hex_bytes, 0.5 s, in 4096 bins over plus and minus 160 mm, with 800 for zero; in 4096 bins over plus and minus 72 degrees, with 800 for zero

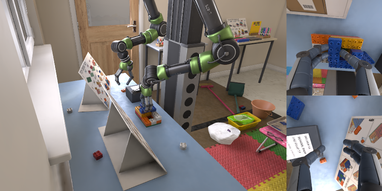R -129 524 1157, -20 97 -17, -88 -25 -40, 46, tips 0 -32 145, 12 31 147, -12 31 146. L 18 581 939, 0 100 -3, -41 3 91, 25, tips 0 21 145, 12 -22 146, -12 -21 147. Base. Camera 660, 0 47 88, 100 -1 0

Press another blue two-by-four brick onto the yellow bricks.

800800800800800800A2E8008008008008008008008008007F780C87F800800800EA9800800800800800800800800800800800800
